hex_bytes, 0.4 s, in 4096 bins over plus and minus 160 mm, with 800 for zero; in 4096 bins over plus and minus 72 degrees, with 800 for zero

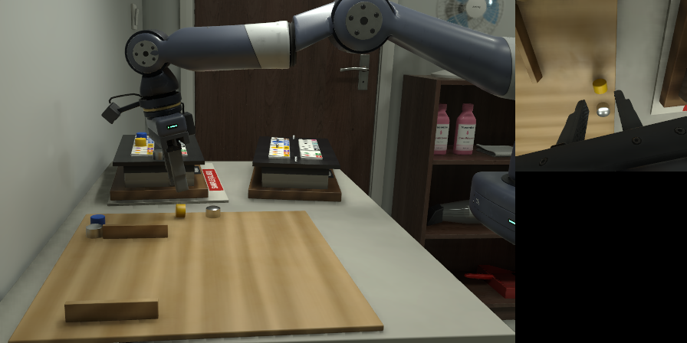R -133 234 893, 18 98 7, -36 0 93, 39. Base. Camera 308, 1 23 97, 100 -2 0

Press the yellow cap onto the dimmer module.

8127F986980D7FE846A5E800800800
